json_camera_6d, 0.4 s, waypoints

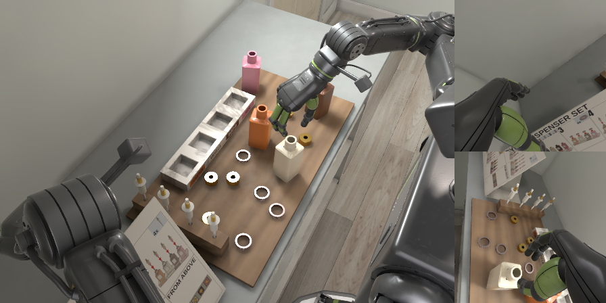R 156 -60 973, 1 63 78, -92 31 -23, 40, tips 15 21 124, 24 75 125, 6 75 125, -10 40 65, -21 39 59. L -212 129 551, 1 62 78, 86 39 -32, 96, tips 15 12 123, 21 -106 124, 4 -106 125, -13 -107 122, -28 -104 102. Base. Camera 920, -1 -63 -78
{"right": {"position": [0.156, -0.060, 0.973], "rotation": [0.384, 0.713, -0.587, -0.923, 0.306, -0.232], "gripper": 0.040, "thumb": [0.015, 0.021, 0.124], "index": [0.024, 0.075, 0.125], "middle": [0.006, 0.075, 0.125], "ring": [-0.010, 0.040, 0.065], "little": [-0.021, 0.039, 0.059]}, "left": {"position": [-0.212, 0.129, 0.551], "rotation": [0.506, -0.677, 0.535, 0.862, 0.391, -0.322], "gripper": 0.096, "thumb": [0.015, 0.012, 0.123], "index": [0.021, -0.106, 0.124], "middle": [0.004, -0.106, 0.125], "ring": [-0.013, -0.107, 0.122], "little": [-0.028, -0.104, 0.102]}, "base": [0.000, 0.000, 0.000]}

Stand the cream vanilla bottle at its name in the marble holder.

{"right": {"position": [0.156, -0.048, 0.989], "rotation": [0.384, 0.714, -0.586, -0.923, 0.304, -0.234], "gripper": 0.043, "thumb": [0.015, 0.018, 0.124], "index": [0.024, 0.076, 0.125], "middle": [0.006, 0.076, 0.125], "ring": [-0.010, 0.040, 0.067], "little": [-0.021, 0.039, 0.060]}, "left": {"position": [-0.212, 0.129, 0.551], "rotation": [0.506, -0.677, 0.534, 0.862, 0.391, -0.322], "gripper": 0.096, "thumb": [0.015, 0.012, 0.123], "index": [0.021, -0.106, 0.124], "middle": [0.004, -0.106, 0.125], "ring": [-0.013, -0.107, 0.122], "little": [-0.028, -0.104, 0.102]}, "base": [0.000, 0.000, 0.000]}
